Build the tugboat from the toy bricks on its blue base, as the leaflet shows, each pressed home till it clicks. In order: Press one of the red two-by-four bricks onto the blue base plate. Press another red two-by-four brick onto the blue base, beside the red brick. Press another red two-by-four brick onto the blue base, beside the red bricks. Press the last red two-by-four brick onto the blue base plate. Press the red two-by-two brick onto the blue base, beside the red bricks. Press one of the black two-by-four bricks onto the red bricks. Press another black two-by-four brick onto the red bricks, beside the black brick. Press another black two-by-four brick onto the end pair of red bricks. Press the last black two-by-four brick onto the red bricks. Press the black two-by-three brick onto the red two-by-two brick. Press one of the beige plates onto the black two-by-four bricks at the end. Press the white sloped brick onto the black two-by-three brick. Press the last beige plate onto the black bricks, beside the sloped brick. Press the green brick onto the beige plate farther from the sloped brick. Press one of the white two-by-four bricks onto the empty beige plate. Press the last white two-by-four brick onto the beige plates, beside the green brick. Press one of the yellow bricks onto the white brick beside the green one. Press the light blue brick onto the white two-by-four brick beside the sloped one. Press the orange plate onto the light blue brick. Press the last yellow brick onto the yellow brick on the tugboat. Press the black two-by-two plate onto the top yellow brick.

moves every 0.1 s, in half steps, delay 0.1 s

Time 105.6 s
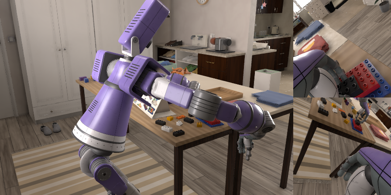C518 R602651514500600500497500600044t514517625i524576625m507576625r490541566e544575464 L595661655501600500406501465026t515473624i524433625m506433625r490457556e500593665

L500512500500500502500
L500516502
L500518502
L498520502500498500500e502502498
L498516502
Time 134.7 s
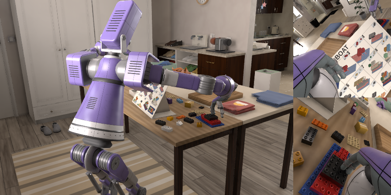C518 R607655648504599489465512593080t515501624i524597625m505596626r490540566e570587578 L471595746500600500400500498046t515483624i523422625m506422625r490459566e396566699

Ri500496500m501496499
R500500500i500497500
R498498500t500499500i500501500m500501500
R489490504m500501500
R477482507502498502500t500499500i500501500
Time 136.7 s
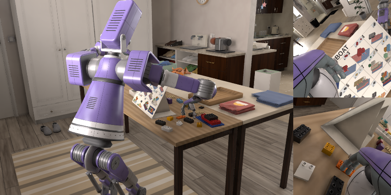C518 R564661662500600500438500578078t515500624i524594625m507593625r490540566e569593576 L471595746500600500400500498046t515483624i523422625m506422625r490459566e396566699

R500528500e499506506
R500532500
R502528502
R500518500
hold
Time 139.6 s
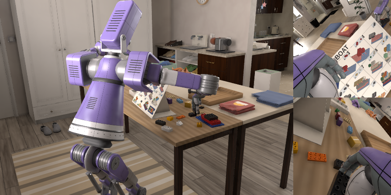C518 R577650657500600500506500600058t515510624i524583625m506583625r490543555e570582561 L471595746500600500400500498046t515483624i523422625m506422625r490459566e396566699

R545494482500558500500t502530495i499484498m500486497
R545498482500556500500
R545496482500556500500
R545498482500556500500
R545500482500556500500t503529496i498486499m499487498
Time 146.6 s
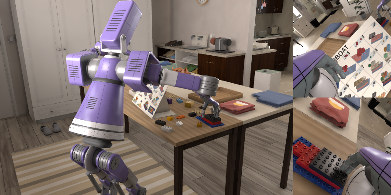C518 R593655642489599496593512535081t515501624i525596625m507597627r490540566e570585562 L471595746500600500400500498046t515483624i523422625m506422625r490459566e396566699

Ri499496501m499496499
Ri499496501
Rm500498499
R492494502500498500500t500499500i500501500m500500499
R480484504500496500500i500501500m500501500
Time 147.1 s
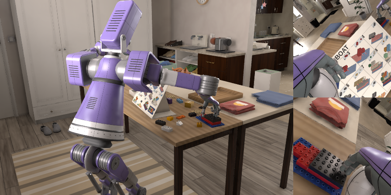C518 R593654642489599495593512535077t515501624i524593626m506592625r490540566e570584562 L471595746500600500400500498046t515483624i523422625m506422625r490459566e396566699

R465480507502484500500
R445488509502466502500
R433496512502454502500
R431500512503448504500e499486486
R431500512503446504500
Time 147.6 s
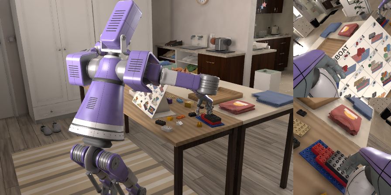C518 R580651645490599494580512559079t515500624i524594626m506594625r490540566e569582559 L471595746500600500400500498046t515483624i523422625m506422625r490459566e396566699

R433500514503446504500
R433502512502446502500
R433502512504446501500
R431502512504446501500
R431502512505446503500
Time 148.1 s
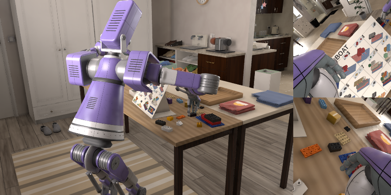C518 R562651648492599492542510590079t515500624i524594626m506594625r490540566e569582558 L471595746500600500400500498046t515483624i523422625m506422625r490459566e396566699

R431502512504446501500
R431502512504446501500
R431502512504446501500
R433502512506446501500
R433502512506446501500
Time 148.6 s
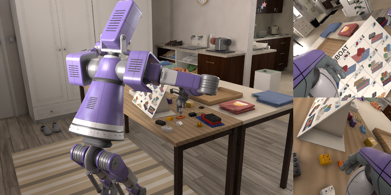C518 R544652651495600493494507600079t515500624i524594626m506594625r490540566e570584561 L471595746500600500400500498046t515483624i523422625m506422625r490459566e396566699

R431500512506446501500e503508534
R431502512506446499500
R433506512506446499500
R433514512506446499500
R435520511506448499500
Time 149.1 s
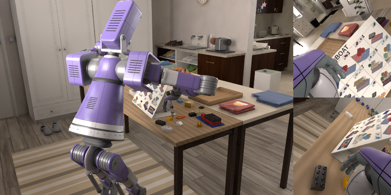C518 R526653654499600497447502585079t515500624i524594626m506594625r490540566e570588571 L471595746500600500400500498046t515483624i523422625m506422625r490459566e396566699

R449532509504460499500
R470542504502476500500
R488538500502490500500
hold
hold
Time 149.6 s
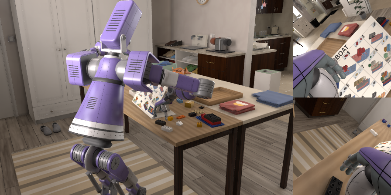C518 R517661656500600500427500569079t515500624i524594626m506594625r490540566e568594578 L471595746500600500400500498046t515483624i523422625m506422625r490459566e396566699

R500500500
hold
R500508500
R500522500
R500530500
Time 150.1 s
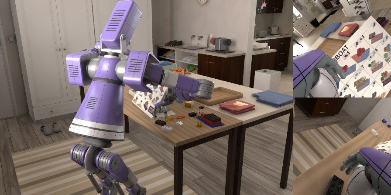C518 R517663656500600500427500569079t515500624i524594626m506594625r490540566e568594578 L471595746500600500400500498046t515483624i523422625m506422625r490459566e396566699

R500530500
R500522500
R500512500
hold
hold
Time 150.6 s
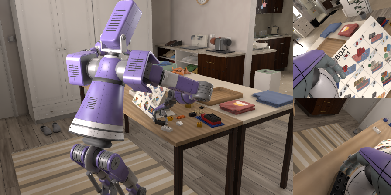C518 R517668656500600500427500569079t515500624i524594626m506594625r490540566e567597578 L471595746500600500400500498046t515483624i523422625m506422625r490459566e396566699

hold
Rt500506500i500495500m500495500
Rt500512500i500489500m500489500
Rt500512500i500489500m500488500
Rt500501500i500501500m500499500
Rt500511500i500497500m500496499r500500499
Rt501526496i499489499m500489497r500500497
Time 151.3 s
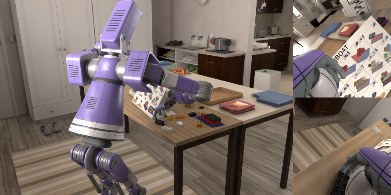C518 R517668656500600500427500569063t515508624i524586626m506586626r490540566e567597578 L471595746500600500400500498046t515483624i523422625m506422625r490459566e396566699

Rt503539491i498480498m500481496
Rr500500497
R500488500t503538490i499478497m499478495r500500497
R500470500t502536491i499479497m499479495
R506450501500506500500t502533492i499481498m499480496r500500497e509472492
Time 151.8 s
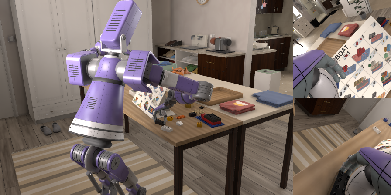C518 R517666656500600500427500569057t515512625i524585625m506585625r490540561e568595578 L471595746500600500400500498046t515483624i523422625m506422625r490459566e396566699

R519436502500520500500t502530494i499484498m500484497e510464482
R536436507500536500500t501526495i499486499m500486498r500501497
R553452510498548502500t501523496i499488499m500488498
R568468511500554502500t501521497i499489499r500501498
R574480511500558500500t501520497m500489498r500501498
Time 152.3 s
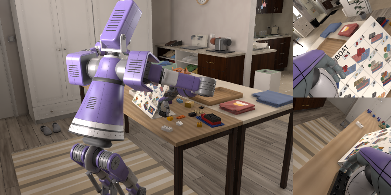C518 R526652657500600500450500586058t515511624i524584625m506584625r490541557e570588570 L471595746500600500400500498046t515483624i523422625m506422625r490459566e396566699

R576490513500558498500t501521497m500488498
R576494513500556500500t501523497i499488499r499501499
R578498513500556500500t501527496i499487499m499486498
R580498512500558500500t502529495i499486499m499485497r500501500
R578498513500558498500t502530495
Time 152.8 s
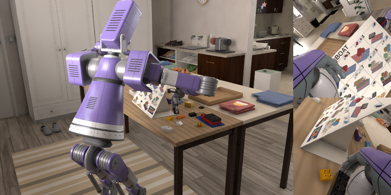C518 R546650661499600500500500600058t515511624i524584625m506584625r489543555e570587566 L471595746500600500400500498046t515483624i523422625m506422625r490459566e396566699

R576498513500556498500i499485499
R577496515500556498500e502502512
R576496513500556500500e502502520
R576496513500556498500e501506522
R576496513502556498500e499508527
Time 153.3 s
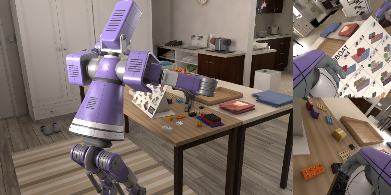C518 R567649664499600500550501587058t515511624i524584626m506584625r490543556e570588570 L471595746500600500400500498046t515483624i523422625m506422625r490459566e396566699

R577498515502558498500
R576500513500556498500
R576504513498554500500
R576508513500554500500
R561518510500542498500
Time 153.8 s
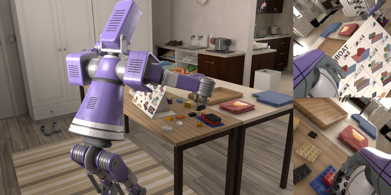C518 R588649667499600500586501551058t515511624i524584626m506584625r490543556e569592580 L471595746500600500400500498046t515483624i523422625m506422625r490459566e396566699

R542532508500524498500
R521532504500510498500
R506518501
hold
R500500500
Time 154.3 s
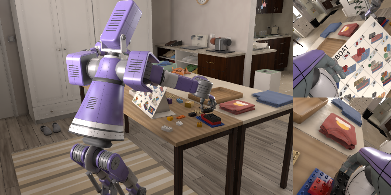C518 R595655669500600500594500535058t515511624i524584626m506584625r490543556e567595585 L471595746500600500400500498046t515483624i523422625m506422625r490459566e396566699

hold
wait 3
R498506502
R496512503500498500500
R496518503
R500518500
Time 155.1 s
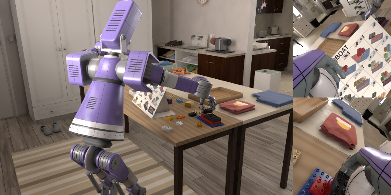C518 R595656669500600500593500536058t515511624i524584626m506584625r490543556e567596585 L471595746500600500400500498046t515483624i523422625m506422625r490459566e396566699

R500518498
R502514498
R502512498
R500508498
R500508500
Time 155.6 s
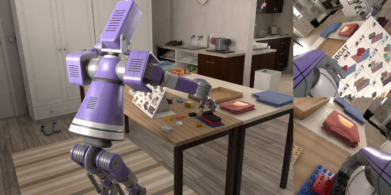C518 R595660669500600500593500537058t515511624i524584626m506584625r490543556e566597585 L471595746500600500400500498046t515483624i523422625m506422625r490459566e396566699

R500506500500500502500
R502508500498500509500
R502512502495500513500
R502514502495500513500
R500518500497500507500
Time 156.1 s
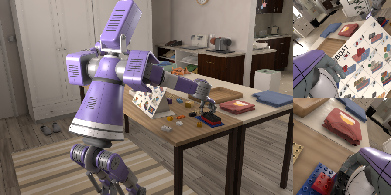C518 R596661669494600498593506536058t515511624i524583626m506583625r490543556e566597587 L471595746500600500400500498046t515483624i523422625m506422625r490459566e396566699

R498518498501500494500e500502498
R495518497505500485500e500504492
R495514497
R498508498
R500506498
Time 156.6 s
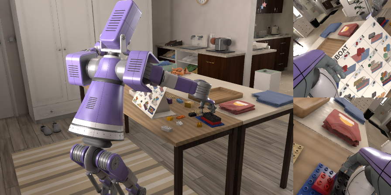C518 R595662669500600501593500536058t515511624i524583626m506583625r490543556e566597586 L471595746500600500400500498046t515483624i523422625m506422625r490459566e396566699

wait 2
R500506498t501515498i499493499m500493499
R500504498t500499500i500499500m500499500
R500500498i500501500m500501500
R500494498t500499500i500501500m500501500
R500478500t500499500i500502500m500502500
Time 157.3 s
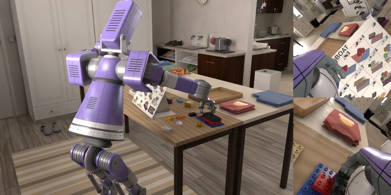C518 R595662669500600500593500536062t515508624i524585625m506585625r490543556e567597585 L471595746500600500400500498046t515483624i523422625m506422625r490459566e396566699

R498462500t500498500i500503500m500503500
R487462497498500502500t500492500i500508500m500508500r500498504
R474476491496500509500t500493500i500506500m500506500r500497506
R462492485495500513500t500496500i500503500r500497507
R458498484495500513500r500499506
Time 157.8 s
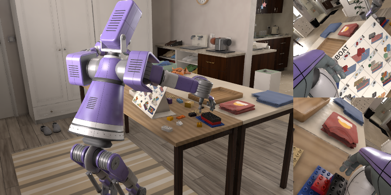C518 R591654667496600498593505536076t515501624i524592625m506592625r490541560e568594583 L471595746500600500400500498046t515483624i523422625m506422625r490459566e396566699

R467504488496500511500
R480510494498500509500r500500502
R493518497503500505500r500500501
R500524498509502504500r500500501
R501530496511502506500
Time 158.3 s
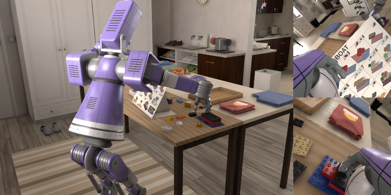C518 R585656665488599499593511536075t515501624i523591625m506592625r490540565e568595581 L471595746500600500400500498046t515483624i523422625m506422625r490459566e396566699

R499540494507502507500
R497540496490498502500i501503500
R496538501473496499500m501503501
R496528501478498502500m501503501
R495518497491500508500i502505500e502496508
